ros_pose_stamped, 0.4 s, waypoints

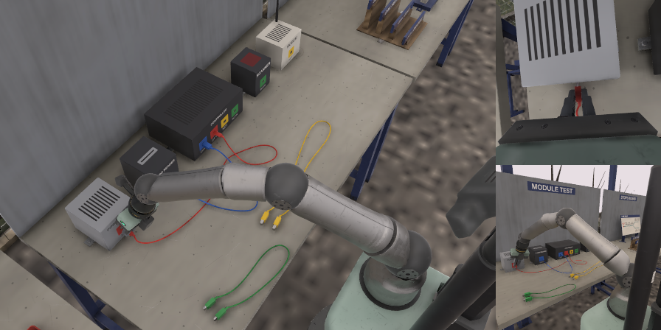R 714 290 56, 34 23 -91, -1 -97 -25, 12. Camera 73 654 1217, 34 -51 -79, -83 -56 1
pose: {position: {x: 0.7142, y: 0.2896, z: 0.0558}, orientation: {x: -0.977, y: 0.027, z: -0.173, w: 0.122}}
gripper: {position: 0.0116}

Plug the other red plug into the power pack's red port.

pose: {position: {x: 0.7285, y: 0.2880, z: 0.0559}, orientation: {x: -0.976, y: 0.025, z: -0.177, w: 0.121}}
gripper: {position: 0.0026}
